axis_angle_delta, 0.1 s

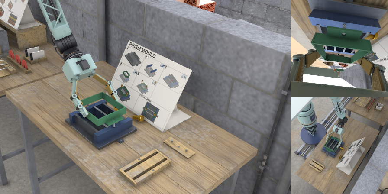R 677 -330 103, -6 -76 -64, 100 -8 0, 149. Base. Camera -119 -1275 912, 64 56 -52, 68 -73 5

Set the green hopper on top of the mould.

position: 0.0 0.0 -0.4; gripper: 13.9
base: 0.0 0.0 0.0
